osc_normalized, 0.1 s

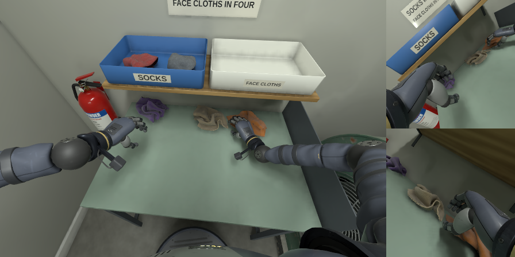R 618 -258 849, 69 19 -69, 67 19 72, 36, tips 15 21 124, 21 72 125, 4 72 125, -12 73 122, -28 75 109. L 469 152 1027, 32 -19 -93, -81 46 -37, 44, tips 15 -17 124, 21 -76 125, 4 -76 125, -12 -77 122, -28 -79 109. Base. Head -6 52. Camera 125 -8 1487, 62 -6 -78, -10 -100 0

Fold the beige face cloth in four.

[0.021, 0.026, -0.019, -0.001, 0.000, -0.042, 0.41, 0.000, 0.025, 0.000, 0.000, 0.000, 0.000, 0.000, 0.006, 0.000, 0.000, 0.000, 0.000, 0.000, 0.000, 0.000, 0.000, 0.000, 0.000, 0.000, 0.000, 0.000, 0.09, 0.000, 0.000, 0.000, 0.000, 0.000, 0.000, 0.000, 0.000, 0.000, 0.000, 0.000, 0.000, 0.000, 0.000, 0.000, 0.000, 0.000, 0.000, 0.000, 0.000]
